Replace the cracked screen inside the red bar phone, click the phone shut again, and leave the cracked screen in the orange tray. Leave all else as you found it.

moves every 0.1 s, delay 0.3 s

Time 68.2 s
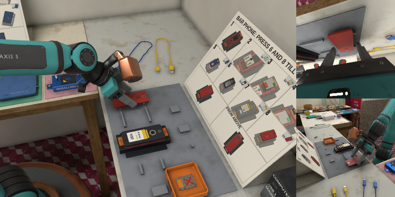C544 R488658416560578517473500596063

R500499499500500500460
R499499500500500500490
R499499500500500500490
R499499500500500500490
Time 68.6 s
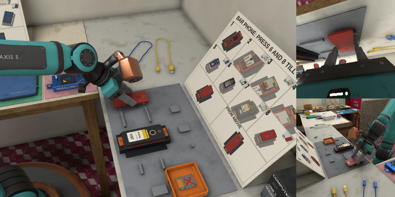C544 R488658416560578517473500596051

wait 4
R499495499
R500489499
R500480496
R502473491
R506471476
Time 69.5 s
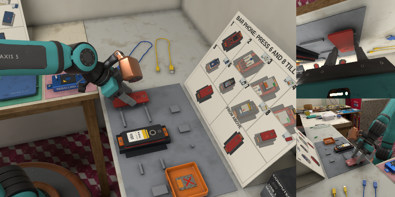C544 R488658416560578517473500596051

R510474460
R513482447
R515491440
R516496439
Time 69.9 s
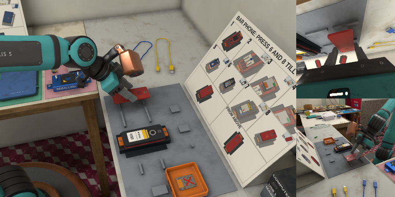C544 R489650412560578517473500596051

R516499439
R514501444
R512503451
R510505462
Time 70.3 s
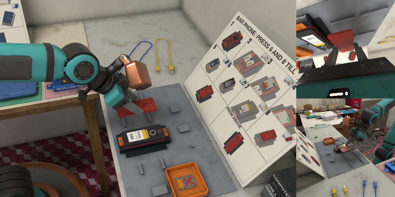C544 R494646393559578518472499596051

R507507472
R504509482500500500500
R502509490
R501508496
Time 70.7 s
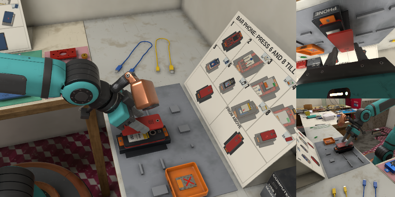C544 R498647378560578518472500596051

R500506498
hold
hold
R500500500
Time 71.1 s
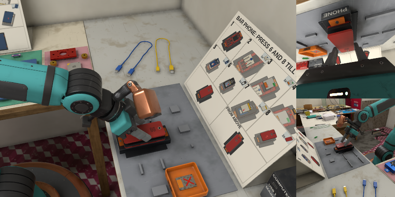C544 R499650375560578518472500596051

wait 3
R499500499
R499501499
R499503499
R499504500
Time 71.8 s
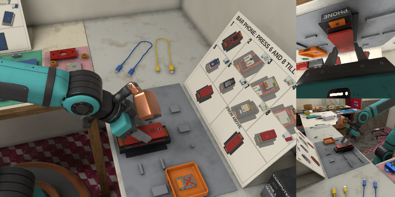C544 R499651375560578518472500596051

R500504500
R500503500
hold
hold
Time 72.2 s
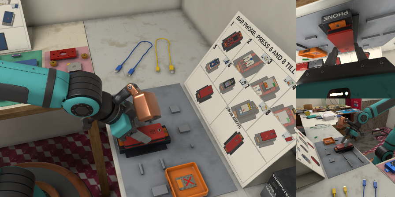C544 R499652375560578518472500596051

hold
R499501499500500500515
R499501499500500500511
hold
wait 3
